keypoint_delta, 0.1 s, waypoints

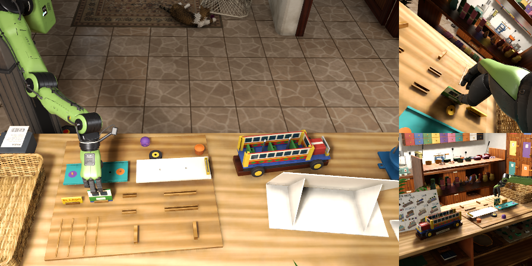R -302 1062 773, -2 100 0, 10 0 -100, 21, tips 15 29 124, 24 65 125, 6 65 125, -10 40 66. Base. Camera 1172, 3 72 70, 100 -4 0

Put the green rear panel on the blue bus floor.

R500526498500500504500500496t500500500i500500500r500500500 B500500500
